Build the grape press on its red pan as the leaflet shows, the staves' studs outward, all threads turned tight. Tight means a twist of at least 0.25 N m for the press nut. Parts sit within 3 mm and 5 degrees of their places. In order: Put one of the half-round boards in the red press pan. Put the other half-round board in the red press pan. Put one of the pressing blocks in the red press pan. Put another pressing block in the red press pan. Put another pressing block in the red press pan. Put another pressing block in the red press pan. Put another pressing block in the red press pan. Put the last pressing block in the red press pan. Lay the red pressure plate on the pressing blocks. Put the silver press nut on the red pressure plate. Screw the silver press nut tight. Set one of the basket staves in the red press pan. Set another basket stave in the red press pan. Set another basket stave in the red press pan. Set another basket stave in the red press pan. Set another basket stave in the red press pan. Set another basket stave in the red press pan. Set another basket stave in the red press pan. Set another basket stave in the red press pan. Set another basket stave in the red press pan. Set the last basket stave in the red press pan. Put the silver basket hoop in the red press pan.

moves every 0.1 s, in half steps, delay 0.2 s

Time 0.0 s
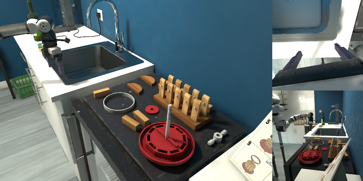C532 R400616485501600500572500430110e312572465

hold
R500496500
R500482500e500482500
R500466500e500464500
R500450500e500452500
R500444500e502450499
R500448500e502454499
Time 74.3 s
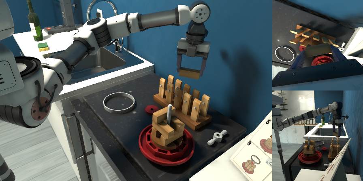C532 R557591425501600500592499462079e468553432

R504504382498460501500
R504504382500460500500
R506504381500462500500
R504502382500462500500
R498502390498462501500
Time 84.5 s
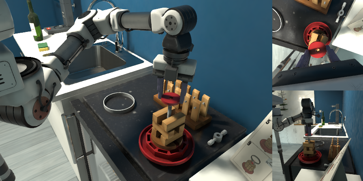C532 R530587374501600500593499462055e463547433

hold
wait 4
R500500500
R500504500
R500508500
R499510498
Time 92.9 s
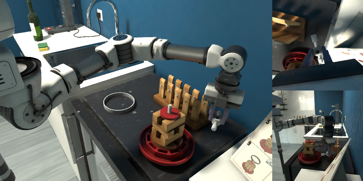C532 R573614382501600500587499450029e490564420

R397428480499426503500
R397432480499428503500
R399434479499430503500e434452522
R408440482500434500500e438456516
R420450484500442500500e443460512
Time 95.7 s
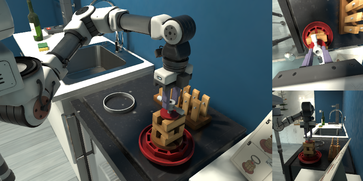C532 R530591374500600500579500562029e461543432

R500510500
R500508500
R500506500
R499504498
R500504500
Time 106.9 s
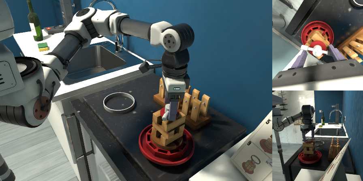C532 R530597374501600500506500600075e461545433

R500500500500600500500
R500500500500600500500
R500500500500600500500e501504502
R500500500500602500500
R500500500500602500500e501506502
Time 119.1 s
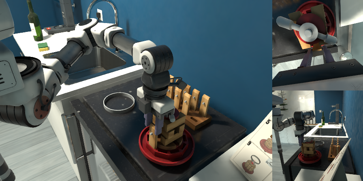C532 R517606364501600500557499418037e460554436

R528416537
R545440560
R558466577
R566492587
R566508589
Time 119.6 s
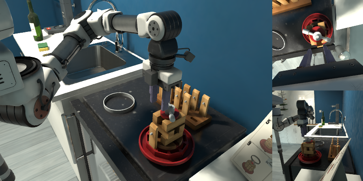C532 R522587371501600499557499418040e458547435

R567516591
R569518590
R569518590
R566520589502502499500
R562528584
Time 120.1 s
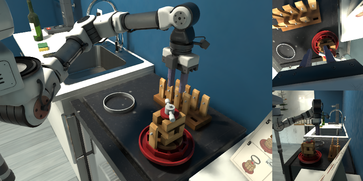C532 R539587394501600499557499418040e460552435

R556542571
R539556550
R521560529
R508550510
R503532501
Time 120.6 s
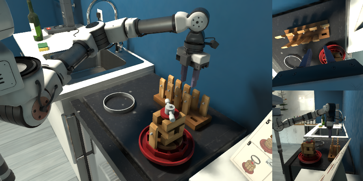C532 R553596413500600499557499418040e467557434

R501516497
hold
hold
hold
hold
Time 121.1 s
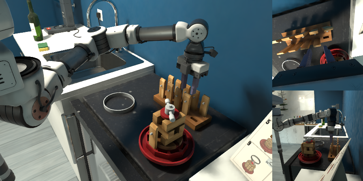C532 R554603414501600500557499418040e467561435

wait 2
R501510502
R501522502
R500538500
R500544500
R500538500
R498526501
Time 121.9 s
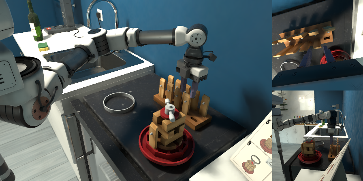C532 R554609414501600500557499418040e466563435

hold
hold
hold
R502500499500500500478
hold
hold
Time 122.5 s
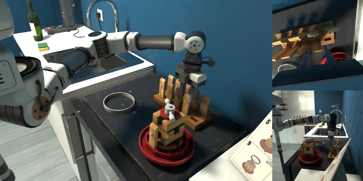C532 R554613415501600500557499418040e466565436

hold
hold
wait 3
R500484500
R500468500500498500500
R500452494500496500500
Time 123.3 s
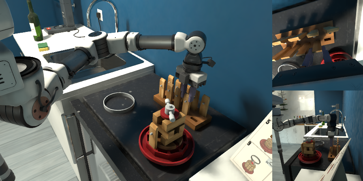C532 R554613414501600500557499418029e466565436

R502450482500492500500
R510460452500478500500
R517476417500462500500
R519490389501450502500
R518496374500442500500
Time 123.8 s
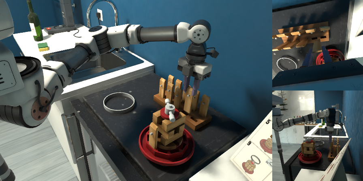C532 R555603408501600500566499425029e468560434

R514496367500440500500
R507496368500438500500
R493496369498438501500
R475498373497436499500
R447498389497434499500
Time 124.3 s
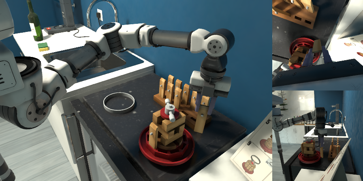C532 R559601379500600500592500461029e481555425

R426496412500436500500
R418496443500444500500
R423498470498456501500
R439500503498470501500
R456502526499482503500
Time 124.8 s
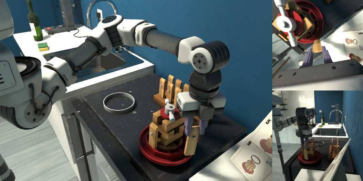C532 R543601352501600500598499518029e484548421

R474502533
R487502528
R495502517500500500500
hold
hold
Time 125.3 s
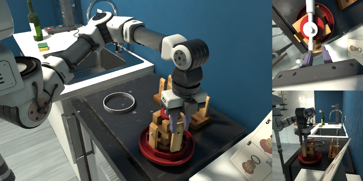C532 R535601358500600499596500529029e475547427

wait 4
R500502500
R500506500502500499500
R500508500
R500510500
R500510500499500498500
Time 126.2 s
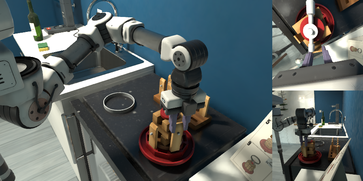C532 R535602358501600500596499529029e475547427

R500512500
R500512500
R500512500
R500510500
R500510500
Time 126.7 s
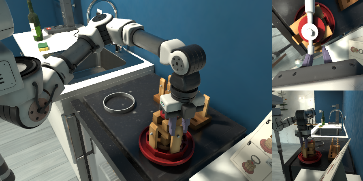C532 R535605358501600500596499529029e475548427

R500510500
R500512500
R500510500
R500510500
R500506500500500500510
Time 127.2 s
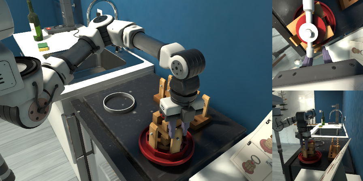C532 R535608358502600500596499529029e475549428

R500504500500500500508
hold
hold
hold
hold
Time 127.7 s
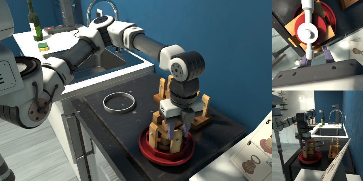C532 R535609358501600500596499529037e475550428

hold
hold
hold
hold
hold
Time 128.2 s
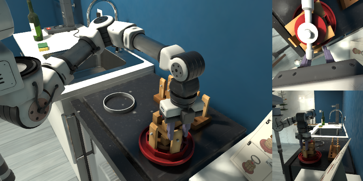C532 R535609358502600500596499529037e475550428

R500484500
R500468500
R506454500500502500500
R518450496500508500503
R548462491500518500500
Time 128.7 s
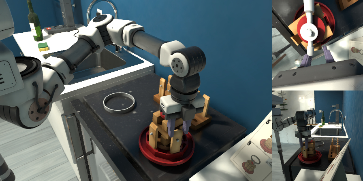C532 R535605358502600500596499529037e475549427

R574480488501530502500
R591494488501538502500
R595498491500540500500
R588500502499540498500
R580500516499542498500
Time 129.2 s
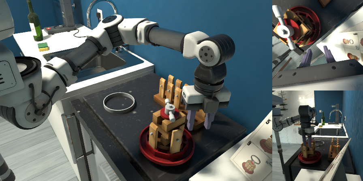C532 R551598356500600500600500507040e484548421

R569502532500542500500
R557502552502542499500
R539500573501542497500
R526498589499542498500
R515498601500542500500
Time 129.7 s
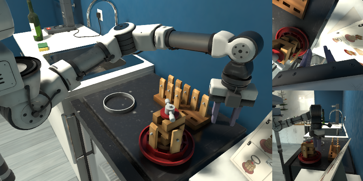C532 R568598363500600500595499470040e494552414

R510500605502542499500
R507500606502542499500
R502500606500542500500
R500500604500540500500
R498502601500538500500
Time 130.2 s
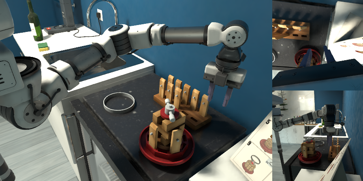C532 R572598389501600500578499438040e488555420

R497512584502532499500
R497522563502526499500
R500526534
R500524513500506500500
R501516502
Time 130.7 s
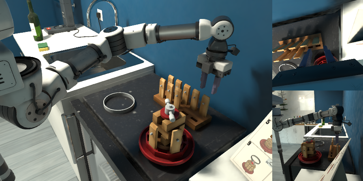C532 R572601410501600500558499418040e483558425

R500506500
hold
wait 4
R500510500
R500524500
R500538500
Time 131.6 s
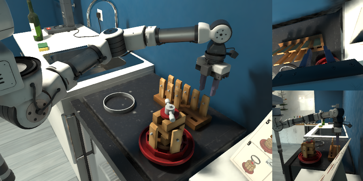C532 R572603411501600500557499418040e482560426

R500544500
R500538500
R500526500
R499512498
hold
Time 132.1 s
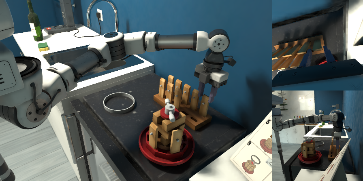C532 R572611411501600500557499418040e482564427

hold
R500500500500500500478
hold
hold
hold
hold
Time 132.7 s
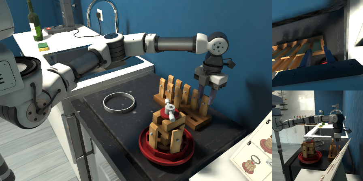C532 R572613411501600500557499418035e482565427

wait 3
R500484500
R500470500
R500460500500494500500
R499464498500486500500
R498466494500472500500
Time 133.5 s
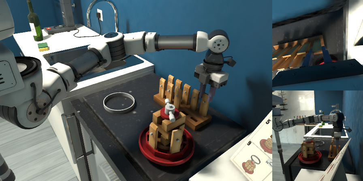C532 R572610411501600500557499418029e482563427

R493472488500456500500
R486478473500436500500
R482482462500422500500
R479486452500416500500
R475488448498412501500
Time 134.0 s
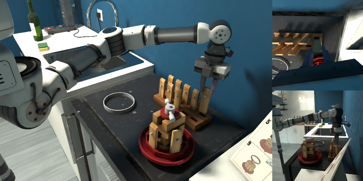C532 R571603409501600500575499434029e481558426

R474490446498412501500
R475490448498412501500
R474492446500410500500
R474492446500410500500
R474492446500410500500
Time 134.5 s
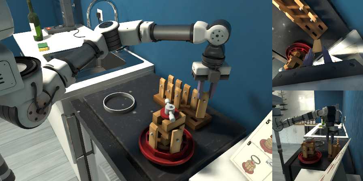C532 R564600395501600500599499510029e479554427

R475492448498412501500
R475492448498412501500
R475492449498414501500
R478496457500422500500
R483502464500430500500e503496497
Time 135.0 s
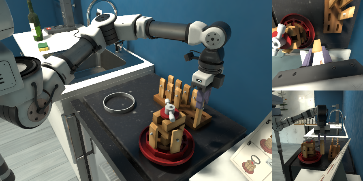C532 R557598381501600500563500578029e477547425

R489510474500442500500e508518504
R491516486500454500500e504518505
R480520497500470500500
R466516500500482500500
R466510500500490500500
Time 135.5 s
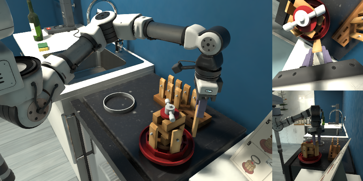C532 R553599373501600500511500599029e478546425

R473504501
R485502501
hold
hold
R500500500
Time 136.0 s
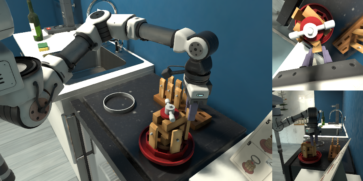C532 R546601373501600500502500600029e473545428

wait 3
R500502500
R500506500
R501508502
R503510501
R500510500
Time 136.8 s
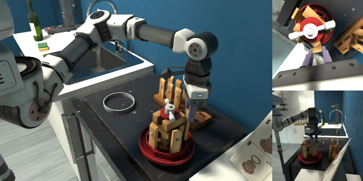C532 R546602373501600500502500600029e473546428

R499512498
R500512500
R500512500
R500512500
R500510500
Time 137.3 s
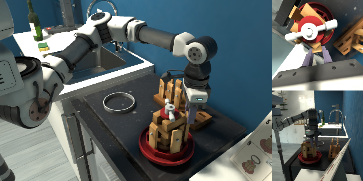C532 R546605373501600500502500600029e473547428

R500510500
R500512500
R500512500
R500510500
R500506500500500500510
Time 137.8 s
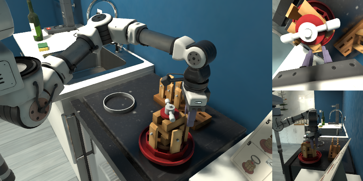C532 R546608374501600500502500600029e473548428

R500502500500500500508
hold
hold
hold
hold
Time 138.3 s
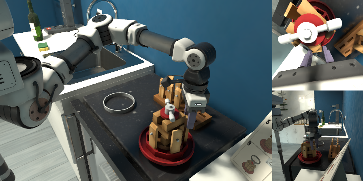C532 R546609374501600500502500600039e473549428

hold
hold
R500486500
R500466500500504500500
R499444503500520500500
